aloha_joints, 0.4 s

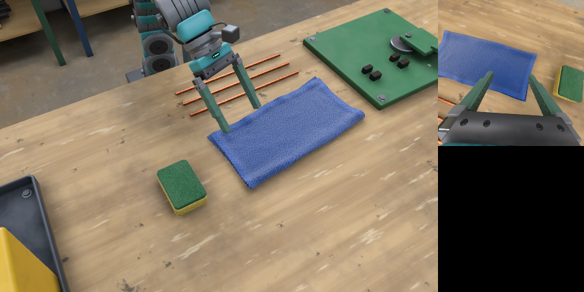R joints 15 2 -1 13 21 29 155, 588 -14 973, 62 18 -77, 29 -96 1, 80. Torso joints 201. Camera 1016 -288 1514, -55 29 -78, 48 88 -2
[0.262, 0.040, -0.017, 0.219, 0.365, 0.505, 2.702, 1.00, 0.201]

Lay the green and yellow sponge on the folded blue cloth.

[0.379, 0.064, 0.010, 0.201, 0.290, 0.493, 2.739, 1.00, 0.201]
